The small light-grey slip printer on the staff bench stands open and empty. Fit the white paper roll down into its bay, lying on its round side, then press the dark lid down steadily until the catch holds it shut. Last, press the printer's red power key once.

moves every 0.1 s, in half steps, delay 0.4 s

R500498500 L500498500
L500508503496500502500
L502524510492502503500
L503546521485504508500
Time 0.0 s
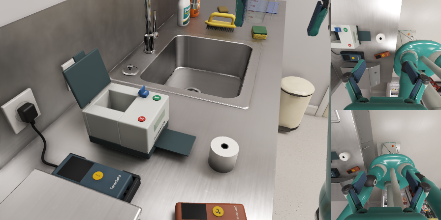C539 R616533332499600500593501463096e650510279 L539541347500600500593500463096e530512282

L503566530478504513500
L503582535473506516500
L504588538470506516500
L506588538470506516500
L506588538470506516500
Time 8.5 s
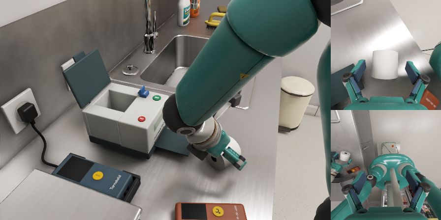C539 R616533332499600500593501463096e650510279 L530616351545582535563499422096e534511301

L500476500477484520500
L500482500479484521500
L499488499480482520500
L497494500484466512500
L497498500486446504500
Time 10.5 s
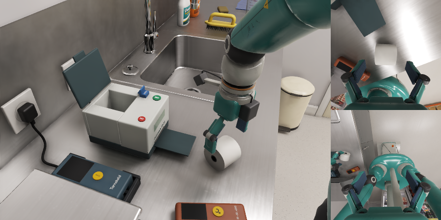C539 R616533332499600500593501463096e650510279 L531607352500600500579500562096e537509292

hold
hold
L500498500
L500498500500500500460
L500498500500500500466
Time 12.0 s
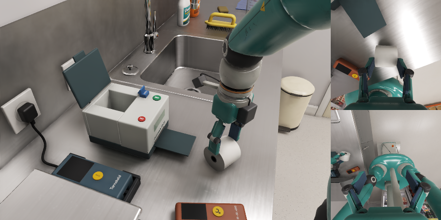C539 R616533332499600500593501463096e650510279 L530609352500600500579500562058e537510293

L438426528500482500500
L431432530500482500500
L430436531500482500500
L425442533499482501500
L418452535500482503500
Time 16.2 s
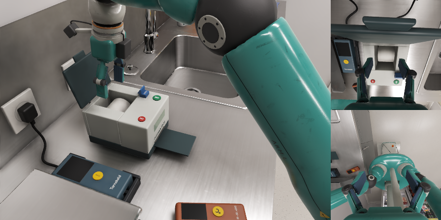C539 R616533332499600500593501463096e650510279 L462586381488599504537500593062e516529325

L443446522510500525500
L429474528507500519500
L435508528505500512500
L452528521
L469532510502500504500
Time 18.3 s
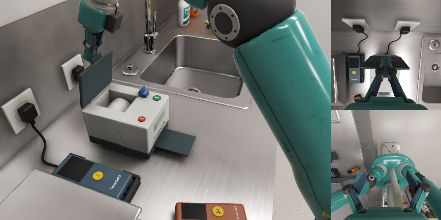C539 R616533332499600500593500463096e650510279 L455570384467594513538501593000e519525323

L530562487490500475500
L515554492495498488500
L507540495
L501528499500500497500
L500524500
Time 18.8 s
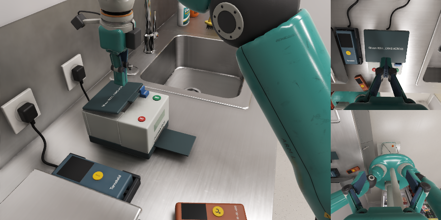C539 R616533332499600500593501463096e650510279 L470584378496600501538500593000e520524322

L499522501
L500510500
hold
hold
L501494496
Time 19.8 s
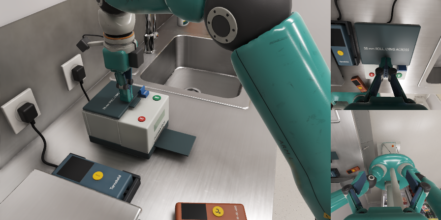C539 R616533332499600500593501463096e650510279 L472593376500600500537500593000e518526322

L522522466
L508528488
L500528497
L499522499
L500510500
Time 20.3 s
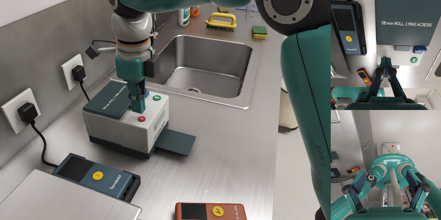C539 R616533332499600500593501463096e650510280 L482591361500600500537500593000e527516309

hold
hold
L503490500
L507472498500500500514
L515458495500500500500
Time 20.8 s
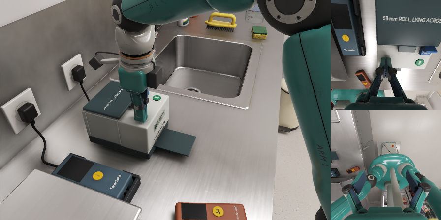C539 R617533332499600500593501463096e650510279 L482596360500600500537500593000e527516309

L523452489500500500540
L530454487500500500540
L535458485500500500540
L539458484499500499540
L539458484499500499540
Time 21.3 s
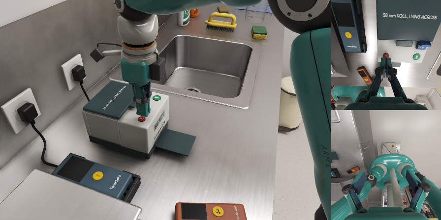C539 R616533332499600500593501463096e650510279 L484590360500600500537500593003e529514307

L535460485500500500540
L532464485500500500534
L526472489
L517482493
L507490498
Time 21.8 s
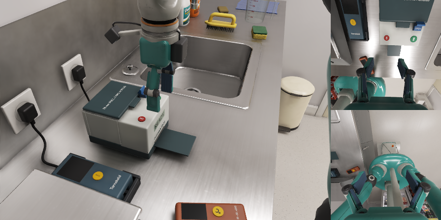C539 R616533332499600500593500463096e650510280 L494578356500600500537500593069e536510299

hold
L500498500
hold
hold
hold
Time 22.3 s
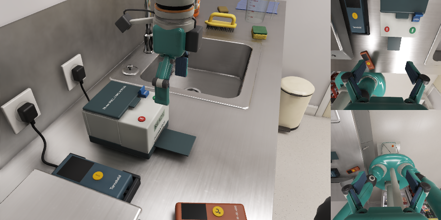C539 R616533332499600500593501463096e650510279 L499573354499600500537501593096e539509294

hold
hold
hold
hold
hold
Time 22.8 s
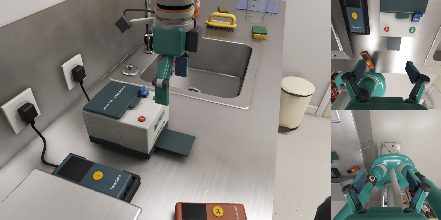C539 R616533332499600500593501463096e650510279 L499573354500600500537500593096e539509294

hold
hold
hold
hold
hold
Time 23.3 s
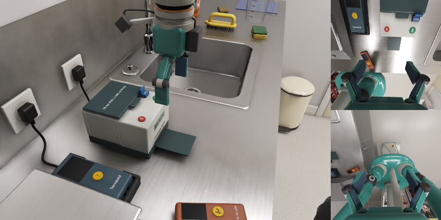C539 R616533332499600500593501463096e650510279 L499573354500600500537500593096e539509294

done
